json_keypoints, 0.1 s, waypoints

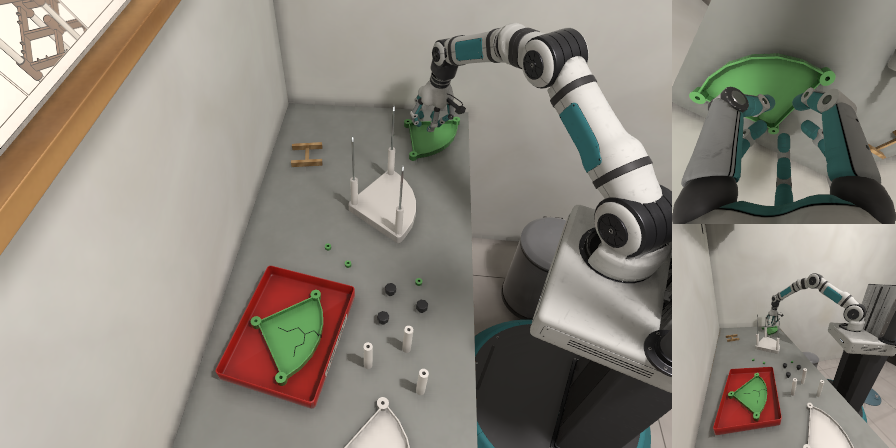R 627 -427 99, 14 -2 -99, 97 21 13, 46, tips 0 -31 147, 29 -10 147, 18 25 147, -18 25 147, -29 -10 147. Base. Camera 233 787 1110, 34 -54 -77, -88 -48 -5
{"arm": {"points": [610.4, -424.7, 218.0, 595.4, -434.0, 94.8, 659.3, -420.0, 103.7], "thumb": [0.0, -30.9, 146.6], "index": [29.1, -9.5, 146.6], "middle": [18.4, 25.4, 147.0], "ring": [-18.2, 24.9, 146.6], "little": [-29.5, -9.9, 146.6]}, "base": [0.0, 0.0, 0.000]}

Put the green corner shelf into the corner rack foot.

{"arm": {"points": [622.9, -459.7, 229.6, 592.9, -452.9, 109.0, 657.4, -466.7, 110.3], "index": [29.6, -9.6, 146.7], "middle": [18.3, 25.3, 147.0], "ring": [-18.1, 24.8, 146.7], "little": [-29.6, -9.7, 146.7]}, "base": [-0.2, -0.3, 0.000]}
